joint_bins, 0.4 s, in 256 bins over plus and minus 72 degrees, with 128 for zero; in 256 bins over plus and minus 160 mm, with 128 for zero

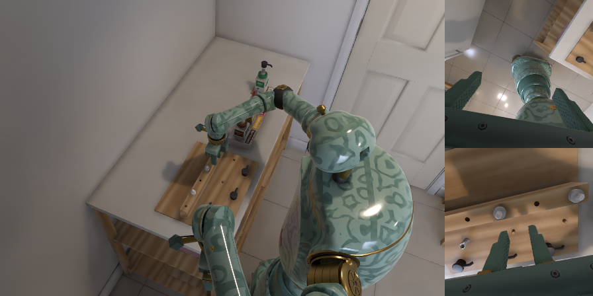R joints 53 61 -57 110 105 -110 92, 426 -326 121, 0 1 -100, -25 -97 0, 31. L joints 143 53 -108 123 160 -112 103, 350 218 408, 0 0 -100, 0 -100 0, 110. Torso joints 347. Base. Camera 300 562 1292, 7 -63 -77, -99 -15 3

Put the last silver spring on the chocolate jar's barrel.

132 105 115 128 120 122 153 71 128 128 128 128 128 128 128 255 128 128 128 128
